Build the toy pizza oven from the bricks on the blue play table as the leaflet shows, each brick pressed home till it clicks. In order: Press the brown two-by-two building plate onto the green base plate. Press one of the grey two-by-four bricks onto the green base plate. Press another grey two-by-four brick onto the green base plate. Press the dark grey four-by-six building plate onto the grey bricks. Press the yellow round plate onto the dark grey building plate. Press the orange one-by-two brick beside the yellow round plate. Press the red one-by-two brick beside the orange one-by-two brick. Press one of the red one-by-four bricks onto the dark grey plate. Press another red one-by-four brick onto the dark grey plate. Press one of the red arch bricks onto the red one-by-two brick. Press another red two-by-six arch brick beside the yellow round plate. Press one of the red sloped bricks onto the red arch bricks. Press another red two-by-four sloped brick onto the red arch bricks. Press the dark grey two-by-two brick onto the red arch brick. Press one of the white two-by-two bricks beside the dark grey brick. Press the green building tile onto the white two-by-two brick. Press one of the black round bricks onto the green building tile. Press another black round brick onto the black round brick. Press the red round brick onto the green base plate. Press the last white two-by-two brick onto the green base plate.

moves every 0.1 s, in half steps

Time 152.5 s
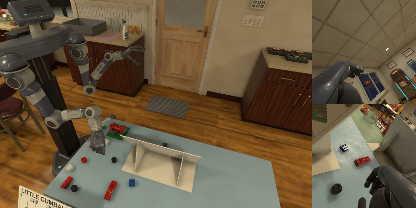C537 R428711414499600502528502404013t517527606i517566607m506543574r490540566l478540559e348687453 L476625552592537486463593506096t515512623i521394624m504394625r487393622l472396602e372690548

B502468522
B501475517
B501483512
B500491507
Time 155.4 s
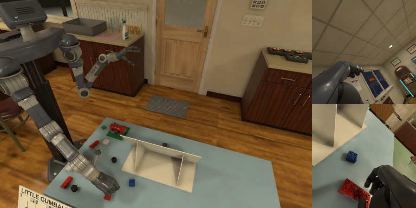C537 R443730367500600500596500473013t517527606i517566607m506543574r490540566l478540559e359679422 L467626549592537492463593503096t515512623i521394624m504394625r487393622l472396602e365690539

R498506501
R498514501
R498514501
R498512501
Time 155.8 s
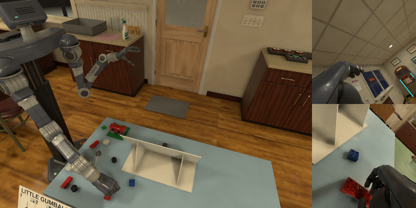C537 R443733367500600500596500473013t517527606i517566607m506543574r490540566l478540559e359679422 L467626549592537492463593503096t515512623i521394624m504394625r487393622l472396602e365690539

hold
hold
hold
Rt501505500i501496501
hold
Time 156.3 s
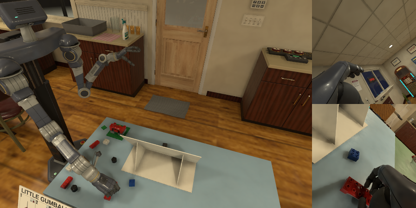C537 R443734367500600500596500473012t517528606i517566607m506543574r490540566l478540559e359679422 L467626549592537492463593503096t515512623i521394624m504394625r487393622l472396602e365690539

Ri500495500
Rt500502500i500495500
Rt500499499i500498499
Rt500502498i501495497m500500498r500501498l501500498
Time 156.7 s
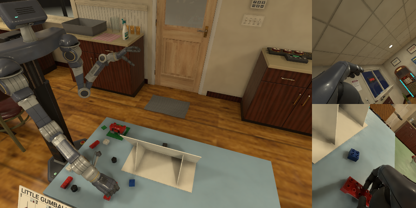C537 R443734367500600500596500473008t518530607i518562608m507543574r490540566l478540559e359679422 L467626549592537492463593503096t515512623i521394624m504394625r487393622l472396602e365690539

Rt500506496i501493495m500500497r500500497
Ri501494497m500500497l501500497
Rt500508497i501492497m500500497r500500497
Rm500500497r500500497l500500498
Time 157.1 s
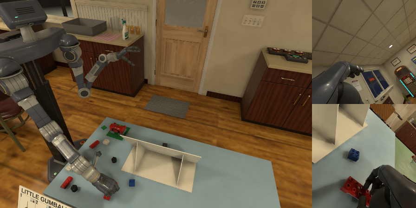C537 R443734367500600500596500473007t518531607i518562608m507543570r490540562l479540556e359679422 L467626549592537492463593503096t515512623i521394624m504394625r487393622l472396602e365690539

Rm500500497r500500497l500500498
hold
Ri502491495m500500497r500500497l500501498
R496490505500498500500
R491472515500494500500i502491496m500500497r500501497l500501498
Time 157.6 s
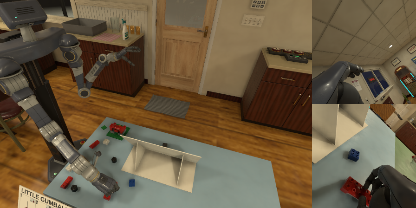C537 R443733368500600500596500473007t518530607i518562608m507543566r490540559l479540553e359680422 L468626549592537492463593503096t515512623i521394624m504394625r487393622l472396602e365690539

R479462539500484500500
R463466565500474500500t500508496m500501498l500501498
R453472583500466500500r499501499
R451478592502462499500
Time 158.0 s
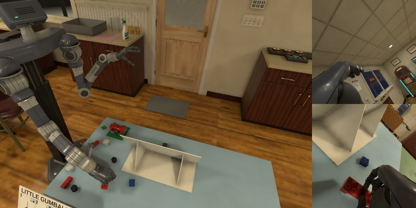C537 R436726380500600499600500491007t518530607i518562609m507544564r490541557l478542551e351685428 L467626549592537492463593503096t515512623i521394624m504394625r487393622l472396602e365690539

R450482594503462501500
R449484595501460502500m500501499r500502499
R451484596501460502500
R457484597501460502500
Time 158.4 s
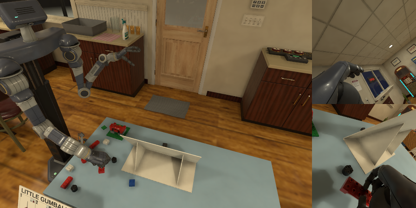C537 R426722401500600499598500520008t518530607i518562609m507545563r490543556l478542551e339689435 L467626549592537492463593503096t515512623i521394624m504394625r487393622l472396602e365690539

R467482603501460502500
R481482606503462501500
R498484607503460501500
R513484605500460500500
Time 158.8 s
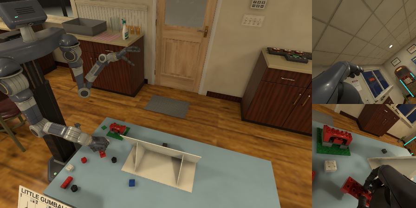C537 R422718424500600499587500548008t518530607i518562609m507545563r490543556l478542551e334690438 L467626549592537492463593503096t515512623i521394624m504394625r487393622l472396602e365690539

R524482603500462500500
R527482601501462502500
R529482600503462501500
R532482600502462499500
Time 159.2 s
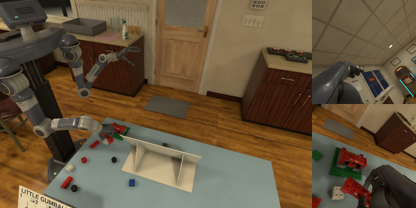C537 R428715447500600499570501572008t518530607i518562609m507545563r490543556l478542551e341688437 L468626549592538492463593503096t515512623i521394624m504394625r487393622l472396602e365690539

R532482600500462500500
R530484601500462500500
R528486598502462499500
R528490591502466499500
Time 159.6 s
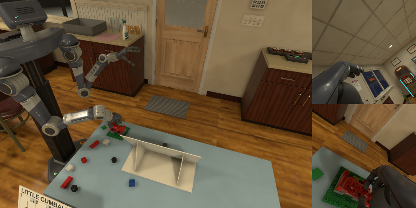C537 R435711469500600499546501589008t518530607i518562609m507545563r490543556l478542551e355684438 L468626549592538492463593503096t515512623i521394624m504394625r487393622l472396602e365690539

R521500572502474499500
R511514545502482499500
R505516520
R500508504501498497500
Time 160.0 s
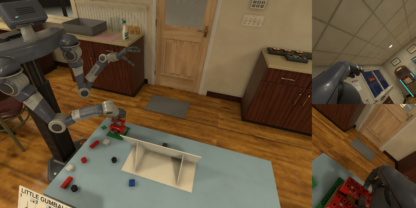C537 R439713480499600499532501595008t518531607i518562609m507545563r490543556l478542551e362681440 L468626550592538492463593503096t515512623i521394624m504394625r487393622l472396602e365690539

hold
hold
R497498499
R497500499500502500500
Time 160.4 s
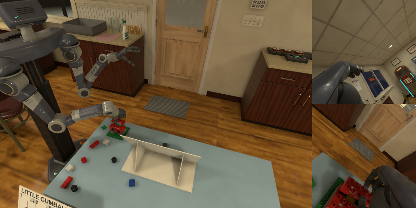C537 R439714480501600499532500595008t518531607i518562609m507545563r490543556l478542551e361681440 L468626549592537492463593503096t515512623i521394624m504394625r487393622l472396602e365690539

R499502498500504500500
R499506498500504500500
R499512498
R499518498
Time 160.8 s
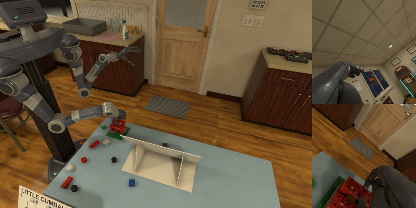C537 R439716480500600499534501594008t518531607i518562609m507545563r490543556l478542551e361681440 L468626549592537492463593503096t515512623i521394624m504394625r487393622l472396602e365690539

R499520498
R496516498
R496510498
R498506497
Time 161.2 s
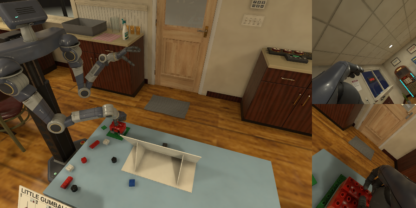C537 R439719480500600499534501594008t518531607i518562609m507545563r490543556l478542551e360682440 L468626549592537492463593503096t515512623i521394624m504394625r487393622l472396602e365690539

R498504497
R497506499
R497508499
R497512499
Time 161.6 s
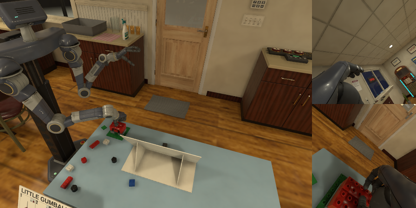C537 R439720479501600499534500594008t518531607i518562609m507545563r490543556l478542551e359682440 L467625549592537492463593503096t515512623i521394624m504394625r487393622l472396602e365690539

R497516499500500500500
R497516499
hold
hold
R497506499t500504499i500495498
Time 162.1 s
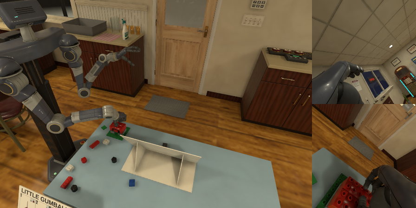C537 R439721479501600500534500594008t518531606i518562609m507545563r490543556l478542551e359682440 L467626549592537492463593503096t515512623i521394624m504394625r487393622l472396602e365690539

R497500499t500500501i500499500
R497498499t500498500i500501500
Rt500496501i500503500
R497490499t500496501i500504500
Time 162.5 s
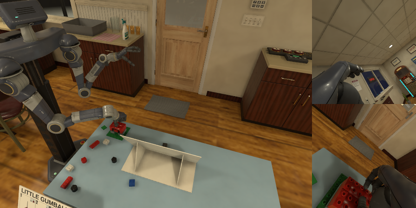C537 R439721479501600499534500594010t518529607i518563609m507545563r490543556l478542551e359682440 L468626549592538492463593503096t515512623i521394624m504394625r487393622l472396602e365690539

R497484499t500504500i500494499m500498512r500497510l501497509
R497488499i500494499
Ri500494499
R499498498t500503500i501497500r500500503l500500502
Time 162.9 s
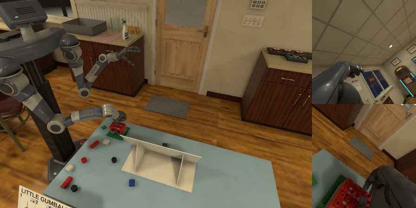C537 R439719479501600499534500594003t518533607i518559608m507543574r490540565l479539560e359682440 L468626549592537492463593503096t515512623i521394624m504394625r487393622l472396602e365690539

Rt500502500
R499498498501500502500i500498500
Rt500503500
R497502499t500499499
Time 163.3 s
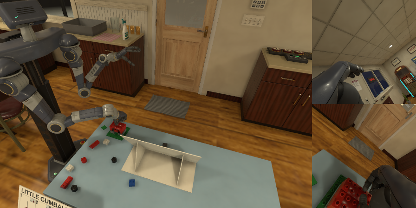C537 R439719479500600500534500594000t518535607i518557608m507543574r490540566l479539560e360682439 L468626549592537492463593503096t515512623i521394624m504394625r487393622l472396602e365690539

R497506499t500504497i501495497m500500498r500500499l500501499
R497510499t500502500i500499500m499500500r500501500l500501500
R498512501t501504498i501496498m500500499r500500499l500500499
R498514501t501508496i501493496m500500497r500500497l500500498
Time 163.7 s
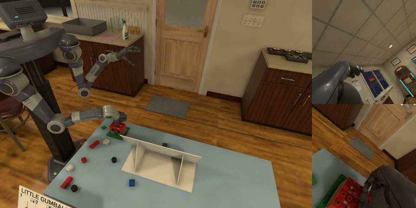C537 R439720480500600500534500594000t518539605i519553606m506543573r490540565l478539559e360682440 L467626549592537492463593503096t515512623i521394624m504394625r487393622l472396602e365690539

R497518499t500498500i500502501m500501501r500500501l501500500
R496522498t500500501i500501502m500501500r499500500l501500500
R495524496t500502500i500499501m500500498r500501498l500501498
R493524497t500504499i500497500r500500497l500500497
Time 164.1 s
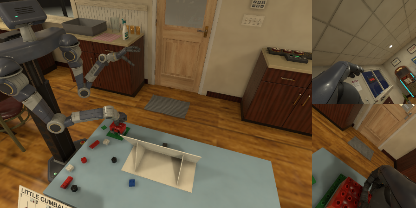C537 R440721480501600501534499594000t519540603i520552604m507544571r490541563l479540557e360682440 L467625549592537492463593503096t515512623i521394624m504394625r487393622l472396602e365690539

Rt500505499m500500497r500500497
Ri500496500m500500497r500500497l501501498
Rm500500497l501501498
R493520497l500500498
R493506497t500502501i500499501m500500501r500500501l501499500
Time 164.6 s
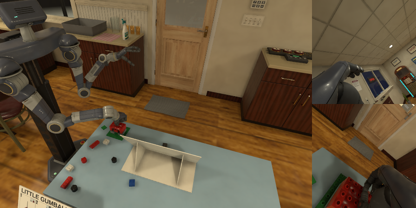C537 R440721480501600500534499594000t518540603i520552604m507544567r490541560l479540554e360682440 L467626549592537492463593503096t515512623i521394624m504394625r487393622l472396602e365690539

R493488497t500496503i499506503r500500502l500500502
R493470497t499492503i498510503m500500502l500500503
R496456498t499492502m500500502r500500502l500500503
R497454499m500500502r500500502
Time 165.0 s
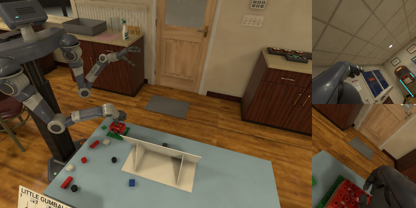C537 R439716479500600500534500594003t518534606i518560607m507543570r490541562l479540557e360682439 L468626549592537492463593503096t515512623i521394624m504394625r487393622l472396602e365690539

R498458501m500500502r500500502l500500502
R498476501m500500502r500500502
Rm500500502r500500502l500500501
Rm499500502l500499501
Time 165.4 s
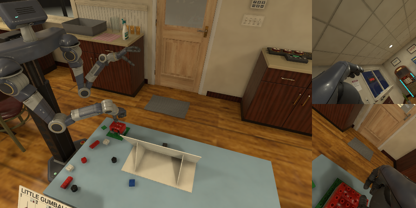C537 R439710479500600500534500594006t517532606i518562608m507543572r490540565l478540559e362681439 L468626549592538492463593503096t515512623i521394624m504394625r487393622l472396602e365690539

Rm499500502r500500501
Ri500500501
Rt501497504i500504505m500500505
Rt501485514i500517515m499505523
Rt502469518i502532517m499528544
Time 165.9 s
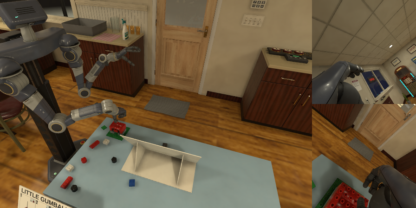C537 R439710479500600500534500594020t518523616i517573619m505544588r490540566l478539560e362681439 L468626549592537492463593503096t515512623i521394624m504394625r487393622l472396602e365690539

Rt500465513i502537509m499552544
Rt498472504i504522502m501552528
Rt496485499i504509499m501538508
Rt497493498i504504499m501518500
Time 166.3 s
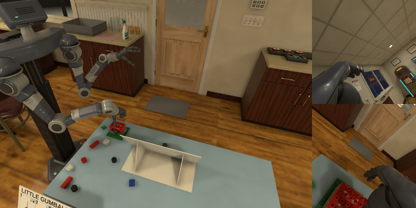C537 R439710479500600500534500594095t517491624i521603625m506598626r490540566l478539560e362681439 L468626549592537492463593503096t515512623i521394624m504394625r487393622l472396602e365690539

hold
hold
hold
hold
R490484485500510500500t500509501i500492501m500495500
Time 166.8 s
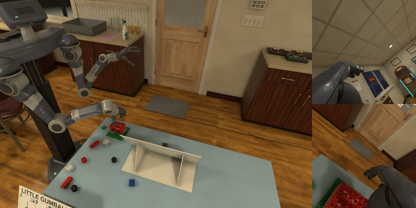C537 R439710479500600500534500594096t515488623i524606624m506606625r490540566l478539560e362681439 L468626549592537492463593503096t515512623i521394624m504394625r487393622l472396602e365690539

R481472469500520500500t500510501i500490501m500487500
R471480454502536499500t500509501m500487500
R463494441500550500500t500507500i500494500m500494500
R461504433500558500500t500506501i500496501m500499501
